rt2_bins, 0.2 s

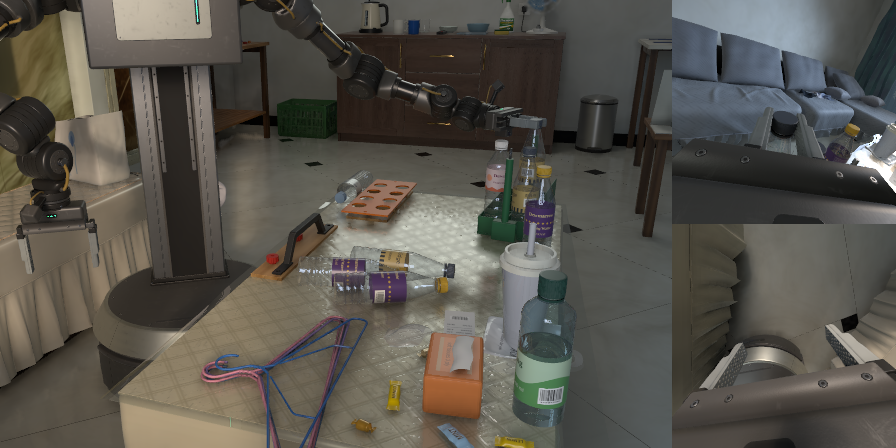R 474 -231 100, 0 0 -100, 0 -100 0, 110. L 284 898 281, 85 52 0, 52 -85 0, 30. Base. Camera 1704 27 584, -92 22 -34, 24 97 -1

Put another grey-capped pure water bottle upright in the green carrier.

0 128 128 128 128 128 128 0 130 128 111 128 128 128 191 128 128 128
